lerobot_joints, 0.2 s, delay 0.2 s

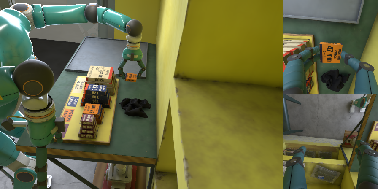R joints 130 127 -90 110 105 -102 -79, 340 -522 164, 0 -1 -100, 0 100 -1, 126, tips 0 -75 146, 12 74 147, -12 74 147. L joints 114 42 -72 75 -88 94 51, 588 64 62, 0 0 -100, 99 -13 0, 51, tips 0 34 145, 12 -34 146, -12 -34 146. Torso joints 378. Base. Camera 480 -931 654, 14 81 -57, 99 -11 9
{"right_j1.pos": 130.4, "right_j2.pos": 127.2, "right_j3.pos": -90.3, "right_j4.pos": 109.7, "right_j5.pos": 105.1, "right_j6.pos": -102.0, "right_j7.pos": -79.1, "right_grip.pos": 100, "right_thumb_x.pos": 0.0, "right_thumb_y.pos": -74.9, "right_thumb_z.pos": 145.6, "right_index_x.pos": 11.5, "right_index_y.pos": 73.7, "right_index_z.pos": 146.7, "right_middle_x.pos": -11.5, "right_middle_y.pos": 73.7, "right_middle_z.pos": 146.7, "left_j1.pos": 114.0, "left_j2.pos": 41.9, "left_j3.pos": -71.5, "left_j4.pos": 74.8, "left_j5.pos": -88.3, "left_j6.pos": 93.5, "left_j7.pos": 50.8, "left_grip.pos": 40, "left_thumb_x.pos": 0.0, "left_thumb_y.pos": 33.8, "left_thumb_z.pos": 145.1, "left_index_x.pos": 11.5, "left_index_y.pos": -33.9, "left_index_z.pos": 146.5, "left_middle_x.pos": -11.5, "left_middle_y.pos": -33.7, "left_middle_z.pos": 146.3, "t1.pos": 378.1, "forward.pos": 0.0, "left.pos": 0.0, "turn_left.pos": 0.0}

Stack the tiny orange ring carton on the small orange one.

{"right_j1.pos": 130.4, "right_j2.pos": 127.2, "right_j3.pos": -90.3, "right_j4.pos": 109.7, "right_j5.pos": 105.1, "right_j6.pos": -102.0, "right_j7.pos": -79.1, "right_grip.pos": 100, "right_thumb_x.pos": 0.0, "right_thumb_y.pos": -74.9, "right_thumb_z.pos": 145.6, "right_index_x.pos": 11.5, "right_index_y.pos": 73.6, "right_index_z.pos": 146.8, "right_middle_x.pos": -11.5, "right_middle_y.pos": 73.6, "right_middle_z.pos": 146.8, "left_j1.pos": 121.1, "left_j2.pos": 37.5, "left_j3.pos": -69.0, "left_j4.pos": 76.6, "left_j5.pos": -84.1, "left_j6.pos": 99.2, "left_j7.pos": 59.9, "left_grip.pos": 29, "left_thumb_x.pos": 0.0, "left_thumb_y.pos": 16.1, "left_thumb_z.pos": 141.2, "left_index_x.pos": 11.5, "left_index_y.pos": -19.1, "left_index_z.pos": 143.6, "left_middle_x.pos": -11.5, "left_middle_y.pos": -19.0, "left_middle_z.pos": 143.4, "t1.pos": 378.1, "forward.pos": 0.1, "left.pos": 0.2, "turn_left.pos": 0.0}
